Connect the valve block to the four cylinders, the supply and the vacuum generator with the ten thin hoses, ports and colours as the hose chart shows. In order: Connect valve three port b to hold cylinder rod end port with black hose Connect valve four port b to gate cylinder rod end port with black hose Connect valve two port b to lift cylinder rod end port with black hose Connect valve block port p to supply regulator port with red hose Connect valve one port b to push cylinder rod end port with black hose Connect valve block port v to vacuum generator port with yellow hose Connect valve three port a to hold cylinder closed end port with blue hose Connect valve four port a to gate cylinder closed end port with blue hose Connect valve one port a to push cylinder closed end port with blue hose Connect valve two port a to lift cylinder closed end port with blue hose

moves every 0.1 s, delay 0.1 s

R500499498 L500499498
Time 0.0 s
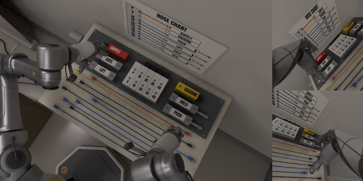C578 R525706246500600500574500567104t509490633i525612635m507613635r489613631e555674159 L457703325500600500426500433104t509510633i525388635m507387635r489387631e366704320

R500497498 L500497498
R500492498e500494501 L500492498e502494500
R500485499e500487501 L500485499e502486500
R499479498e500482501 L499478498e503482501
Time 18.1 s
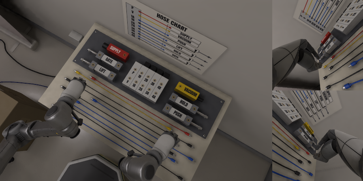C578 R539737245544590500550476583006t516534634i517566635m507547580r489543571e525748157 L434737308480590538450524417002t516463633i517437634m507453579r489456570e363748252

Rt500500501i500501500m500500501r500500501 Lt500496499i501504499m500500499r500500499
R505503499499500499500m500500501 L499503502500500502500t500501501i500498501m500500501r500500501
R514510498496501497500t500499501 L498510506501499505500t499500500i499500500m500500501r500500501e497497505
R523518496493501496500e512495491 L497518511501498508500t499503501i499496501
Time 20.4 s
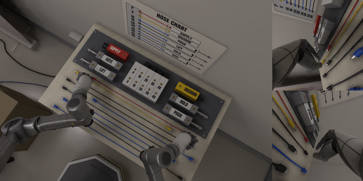C578 R565757241559577475550490586005t516535635i517566635m507547580r489543572e534744149 L430757321450577539450511414005t516465634i517434635m507453580r490457571e363746256

R504515498492501493500 L496515503501499510500
R502520499492501492500 L497519502503499511500
R500520499493500493500 L498519500504500510500
R499517499496500494500 L499517499503500507500
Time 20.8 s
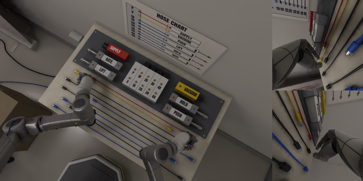C578 R567763240565568466551495586005t516535635i517566635m507547580r489543572e533744151 L428763322439568540449505414005t516465634i517434635m507453580r490457571e364745256

R499513499 L500514498502500503500
R499510499500500499500 L500511498
R499505499 L499505499
R499502499
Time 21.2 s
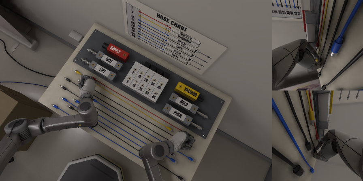C578 R567769240569563463551495586005t516536635i517566635m507547580r489543572e531745151 L428769322434563542449505414005t516465634i517434635m507453580r490457571e365747255

Rt500499500
hold
Rt500502500i499500501 Lt500499500i500501500
Rt501505500i500496500 Lt501496500i501504500
R499501499 L499501500
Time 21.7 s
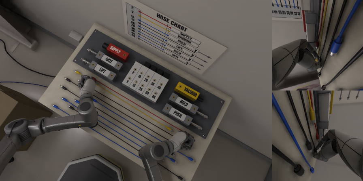C578 R567769240569562463550495586005t516536635i517566636m507547580r489543572e531745151 L428769322434563542449504414005t516465634i517435635m507453580r490457571e365747255

R500501500t501506500i501494500 Lt501496500i501505500
Rt500503499i500499500 Lt500499500i499501500
Rt501510497i501494498m500500499r500500498 Lt501493498i501506498m500500499r500500499
R500501499t502517494i502488495m500500496r500500497 L499501500t502486495i502512495m500500496r500500497
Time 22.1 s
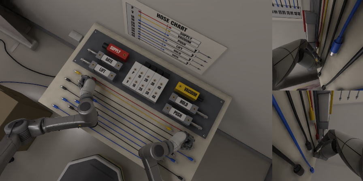C578 R567769240569563463551495586002t516536635i517563636m507547580r489543572e531745151 L428769322434563542449504414003t516464635i517438636m507453580r490457571e365747255

R500499499t503521493i503484494r500500497 L499499500t502481493i503516493
R500497500t502519493m500500497r500500497 L500497500t502481494m500500497r500500497
R499492500500500500500t502519493m500500497r500500497e504496503 L500492499t501482494i502514494m500500497r500500497e501496505
R497486500t502516495i502486495m500500497r500500497 L501486498t501488497i501510497m500500497r500500497
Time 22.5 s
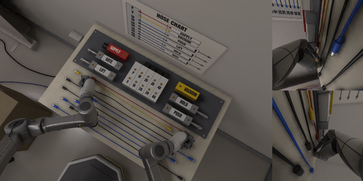C578 R567769240569563463551496586000t517539634i518562635m507547576r489543568e532745151 L428769322435563542449504414000t516462634i518439635m507452576r490457568e365747255

R496482500t501510497i501491497m500500497r500501497 L502482497t501493498i501506498m500500497r500500497
R495481501t501508498i501492498m500500497r500501497 L503481496t500493498m500500497r500500497
R496487501t501508498m500500497r500501497 L502487497t500493498m500500497r500499497
Ri501492497m500500497r500501497 Lt500493498m500500497
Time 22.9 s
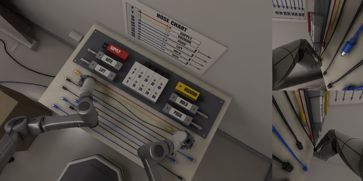C578 R566761241569563463550495586000t517539635i518563636m507548571r489544563e533743153 L429761321435563542449504414001t516462634i518438635m507452572r490456563e366745257

Rt501509497m500501497r500501498
Lt501492498m500500498r499499499
R498497500 L500497499
R492490507501500500500 L505490500501500500500
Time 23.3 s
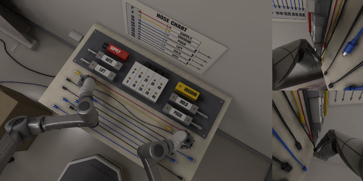C578 R565761241569563463551496586000t517539634i517563635m507549569r489545561e533743153 L430761321435563542449504414001t516462634i518438635m507452570r489455562e367745257

R485482515502500499500 L511483501502500499500
R479480526502500498500 L518481505502500498500
R476483536503501498500e488493541 L524483509503500498500
R478489542503501498500 L528489513503501498500
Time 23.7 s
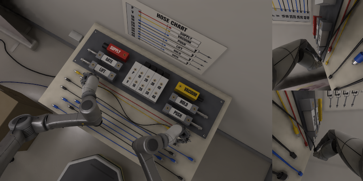C578 R557754252570563465551491586000t517539634i517563635m507549569r489545561e529742166 L437754324436563544449508414001t516462634i518438635m507452569r489455562e374742260

R482496544503500498500t501509497i501491497r500501500 L530496517503501498500t500493498r500499499
R491501541t501511497i502489497r500501499 L527501521t500492498i501508498e526487509
R501504533t501513496i502488496 L522504522502501499500t500490497i501509497m500499499
R504509520t501514496i502486495m500500499 L513509516t501488496i502511496
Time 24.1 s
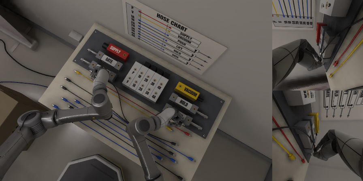C578 R554754270571562465551489585000t517539634i517562636m507549569r489546561e523737182 L449754333437562546449512415001t516462634i517438635m507452569r489454561e385737264

R503513508t502516495i503484494 L505512507t501486495i502513495
R502509500t502518494i503483493 L501508501t501485495i502514495m500500499
Rt501515495i502486495 Lt501487496i502512496
R500500498501500500500t501509497i501491497 Lt500492498i501507498r500499499
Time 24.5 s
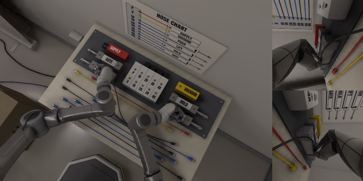C578 R554757273571562466551488585000t517540635i517562635m507549568r489546560e522738183 L451758335438562547449512415001t517462634i517438635m507451568r489454561e387737263

Rt500508498i501493498 L499500499t500493498
Lt500493498
Rt501508497m500500501 Lt500493498m500500501r500501501
R500500499t501507498i501494498r500500501 Lt500493498
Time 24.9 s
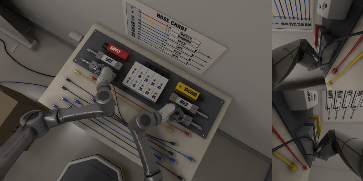C578 R554758273571562467551488585001t517539635i517563636m507549568r489546560e522738183 L451758335438562547448513415001t516462634i517438635m507451568r489453560e386737263

R500501499t501505498i501495498m500499503r500499502 L499501499t500496499i501504499m500501502r500501502
R500502499m500499503r500499503 L499502499t500496499m500501502r500501502
R500503499m500499503r500499503 L499503499t500496499m500501503r500501502
R500504500m500500502 L499504500t499496499r500501502
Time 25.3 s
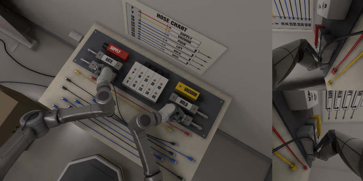C578 R554758273571562467551488585000t517539634i517563635m507547571r489545563e521738183 L451758335438562547448513415001t516462634i518437636m507452570r489455563e386737263

R500505500 L500505500t499497499m500500502
R500504499t500504500m500500501r500500501 Lt499497499r501500502
Ri501495499m500500501 L499504500t499497499m500500502
Rm500500502 Lt499497499i500504499
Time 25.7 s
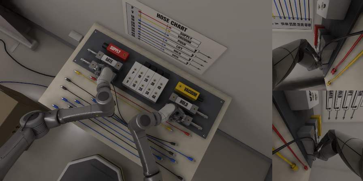C578 R554758273571562467551487585001t517539635i517564635m507547572r489545565e521738183 L451758335438562548448513415002t516463634i517437636m507452572r489455564e387737263

Rr500499501 Lt499497499r500500501
Rt500503499 Lt499497499m500500501
Rt501508497i502490497 Lt499493498i501508497m500500501r500501501
R500502500t501514495i503484494m500500499r500501499 L499502500t500487496i502514495m500500499r500500499
R500501499t502519493i504479492m500500497r500501498 L499501500t501482494i504519493m500500497r500499497
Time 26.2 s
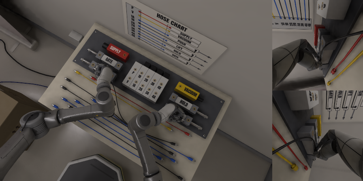C578 R554758273571562467551487585000t517539635i517564636m507548574r489544566e521738183 L451758335438562548448513415001t516462634i517437635m507453574r489456566e387738263

R500501499t502518493r500501497 Lt500482494r500499497
R499496501501499502500t501518494i503480493m500500497r500501497 L501496499498500499500t500482494i503518493m500500497r500499497
R497488504502499503500t501517494m500500497r500501497 L504489499497500497500t501483494m500500497
R502475503503499505500t501515495i502483494 L506476500497501495500t501483494m500499497r499499498
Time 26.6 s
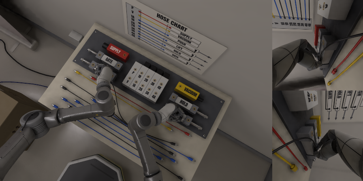C578 R554756274570564468551487585000t517539635i517562636m507548570r489546562e522738183 L452756335439564546449512415000t517461634i518438635m507452570r489454562e387737263

R511462497504499508500t501510497i502489496m500501498r500501498e515486502 L505463501495501493500t500488496i502513495
R522458490504500509500t501510497i502490496 L502458502494500492500t500490497i502511496
R531461484503501508500t501512497i502488496 L502461502495499493500t500488496i502513495
R538466480503501507500t501514495i502486495 L501466502495499494500t500486495i502515494e508485511
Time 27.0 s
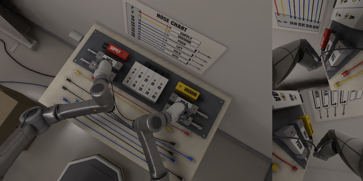C578 R561743272563573472551489585001t517539635i517563635m507549568r489547560e527733182 L454742336446573542449511415001t516462634i517438635m507451568r488453561e388733266

R540470479502501507500t501516494i502485494 L501469502495499495500t500484495i503516494e507484511
R539472480503502508500t501518494i503483494 L501472503494499494500t500489497i502510497m500500499r500500499
R537473483504502510500t502519493i504481492 L502473505493498491500t499491497i501508497
R531478490505502513500t501519493 L504478507491497489500t499492497i501508497
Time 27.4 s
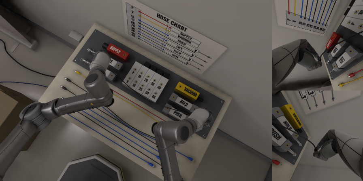C578 R578730264552581474554491583000t517539634i517562635m507549568r489547560e537728177 L455730337453581534451508413001t516462634i518438636m507451568r488453560e391727270

R522484501506504514500t502519493 L510484509490496488500t499492497
R516489510507504515500t502519493 L515490510490494487500t499492498
R514491514508504515500t502519493 L519492511490493486500t499491497i501509497
R514492515508505514500t502519493 L522493510491493486500t499488497i501511497
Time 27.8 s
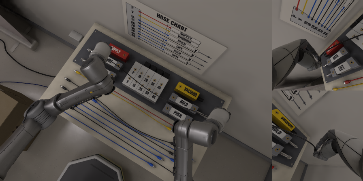C578 R587725265531593480560497580000t517539634i520562635m507549568r489547560e540721180 L461725341468593517459503409002t516463634i518438635m507451567r488453560e399721272

R514493515508506514500t502519493 L524493508492492486500t500486496i502512496
R514494515509506513500 L526494508493491485500t500485495i503514494
R513495515509506513500 L527495507494491485500t500484494i503517493
R513496515509507513500 L528496506495490485500t500482494i502518493
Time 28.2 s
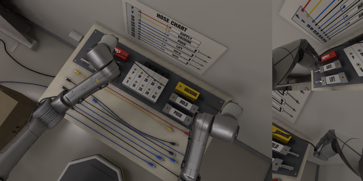C578 R594722274505600492568502574000t517539634i520562635m507549568r489547560e540712189 L475722345490600500473497404001t517462634i518439635m507452567r488453560e412712271

R512497514510508512500 L528497504496490485500t500482494
R511497512510508510500 L528497502497489485500t500482494
R510497510511508510500 L528498500497488485500t500482494
R507499509511509509500 L528499496499488485500t500482494
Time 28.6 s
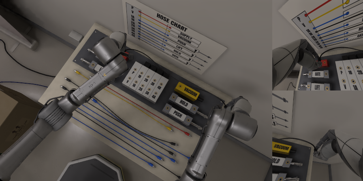C578 R598722280489599505574505567000t517539634i520562635m507549568r489547560e540706193 L488722346510599493487495401001t517462634i517438635m507452567r488453560e419708270

R502501509511509508500 L530500492500488485500t500482494
R496503511511510507500 L532503489501487486500t500482494
R490505513511511506500t504514496i499487495 L535505486502485488500t500482494
R486507515511511505500t504509497i498492497m500500499 L537509483502485488500t500482494
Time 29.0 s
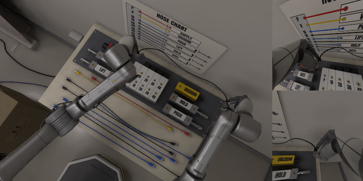C578 R598723287478594526584505554000t517539634i519562635m507549568r489547560e537708195 L505723342534594498508495400000t517462634i517438635m507452567r488453560e429709262

R482511517511511505500t504509497 L538511481503485488500t500482494e519501483
R479514515511511504500t504510497 L534514481504485488500t500482494e512503487
R477517512512510504500t504511497 L529516482505486488500t500482494e506505490
R473522503513509504500t504510497e479537489 L520521479506488488500t500482494e498515491
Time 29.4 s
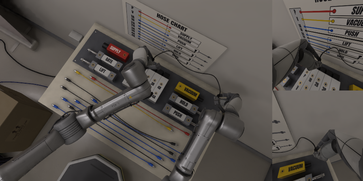C578 R591728293477587543591503542001t517538634i517563635m507549567r489547560e531716195 L521728336548587510527496404000t517462634i517438635m507452567r488453560e433710257

R469527487512507503500t505512496i502489496 L508524473506491488500t499482494e487528492
R468531475511505501500t504514496i502487496 L500528471506494490500t499482493e480532494
R470532472509503501500t505516495i503485494 L495530473505496492500t499482493e481530492
R477531478505501501500t505517495i503483494e485532469 L494529480503498495500t499482493e487524490
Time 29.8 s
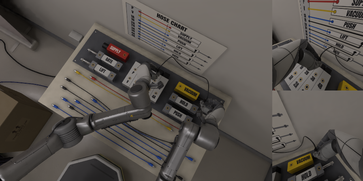C578 R579740288479577560594500533000t517539634i517563635m507549567r489547560e520737186 L525739325558577525539500408000t517462634i517438635m507452567r488453560e428722253

R487528487502500500500t505519494i503481493e497518475 L495526490501499498500t499483494e494514492
R495520493t505519494e500508487 L497519496t499485495i503516494
R498509498t505516495i503484494 L498508499t498491497i502510496
Rt504510497i502489496 Lt498493498i502509497
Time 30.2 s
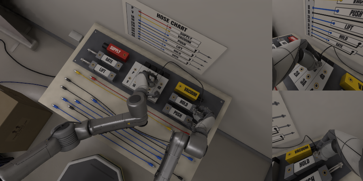C578 R574750283480575562595499532000t517540635i517563636m507549567r489547560e515747175 L524749321560575527541501409001t517462634i517438635m507452567r488453560e424730249

Rt504508498i501491497 Lt498493498
Rt504508498 Lt498492497i501508497m500500501
R499498499500500501500t504508497 Lt498491497
Rt504509497m500500501 Lt498491497r500500501
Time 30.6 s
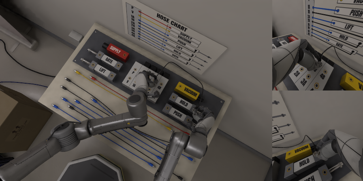C578 R574751283479575562595499532001t517539635i517563635m507549567r489547560e515747174 L524749321560575527541501409002t516463634i518438635m507452568r488453560e424730249

Rt504509497 L498499500t498492498
Rt504509498 Lt498492498
Rt504509498 Lt498492498
Rt504509498 Lt498491498i501508498
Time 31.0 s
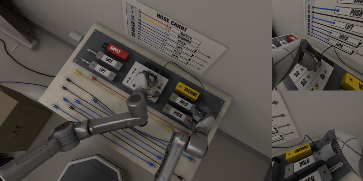C578 R574751283479575562595500532001t517539635i517563635m507549568r489547560e515747175 L524749321560575527541501409002t516463634i517438635m507452568r488453561e424730250

Rt504509497 Lt498491498
Rt504509497 Lt498491497
Rt504509497 Lt498492497
Rt504509498 Lt498492497
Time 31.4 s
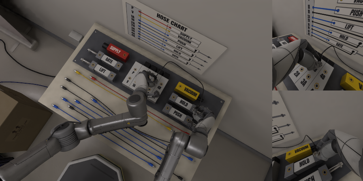C578 R574751283479575562595500532001t517539634i517563636m507549568r489547560e515747175 L523749321560575527541501409001t516462634i517438636m507452568r488453561e424730250

Rt504509498 Lt498492498
R498500499500500499500t504514496i502486495r500499501 L498500499500500499500t498487496i502514495
R497503499t504517494i503483493 L498502499t499484495i503517494
R497504499t504517494i503482493 L498504499t499483494i503517493
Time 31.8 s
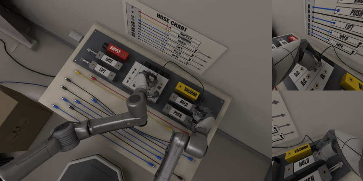C578 R574751283479575562595499532000t517539635i517563635m507549568r489546561e515748174 L523750321561575527541500409001t516462634i517439635m507452568r488453561e423730249

R498504499499500500500t504517494r500501500 L498504499t499483494
R498503499t504517494 L498504499t499483494
R499503500 L499504499t499483494
R499504500 L499504499t499483494
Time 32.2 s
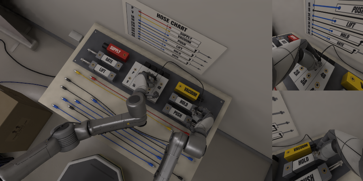C578 R574753283479576562595500532000t517539635i517563635m507549568r489547561e514748174 L523752321561575527541500409001t516462634i517439635m507452568r488453561e423731249

R498504499t504519494i503481493 L498504499t499483494
R498504499t505522492i504477491 L498504500t499481494i504518493
Rt505526489i505474488 Lt499478492i504522491
Rt505529488i505470486 L499502500500500500500t500474490i504525489
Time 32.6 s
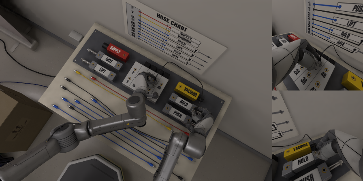C578 R574754282479576562595499532000t517540635i519563636m507549568r489547561e514748174 L523753321561575527541500409000t517462634i520439635m507452568r488453561e423731249

Rt506532485i505467483 Lt501471487i503528486
Rt506535483i506465481 Lt501467485i505532483
R499503500t506535483 L499502500t502465483i507534481
R499505500t507535483 L499505500t502465483
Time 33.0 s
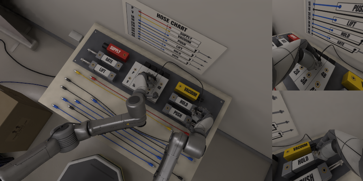C578 R574754283479576562595499532000t517540634i518562635m507549568r489547561e514748174 L523753321561574527541500409000t517461634i518439635m507452568r488453561e423731249

R499508500t507535483 L499508500t502465483
R498511500 L499510500t502466484
R498513501 L499512501t501466484
R499512501 Lt501466484
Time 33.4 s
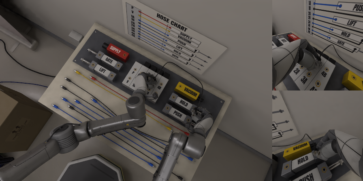C578 R574756283480575562595499532000t517541634i518563635m507549568r489547561e514749174 L523754321561574528540501409000t517461634i518439635m507452568r488453561e423732248

R499508500 L499507500t501466484
R499505500 L499504500t501466484
R499501500 L499500501t501466484
R499498500 L499497501t501466484
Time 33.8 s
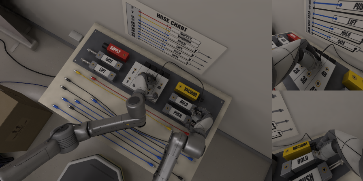C578 R574756283480576562595499532000t517540634i518562635m507549568r489547561e514749174 L523754321561574527540501409000t517461634i518439635m507452568r488453561e423732248

R499497500 L499496500t501466484
R498497499 Lt502466483
R498497499 Lt502466483
Rt506528488i506471486m500500499r500500499 L498496499t502466484
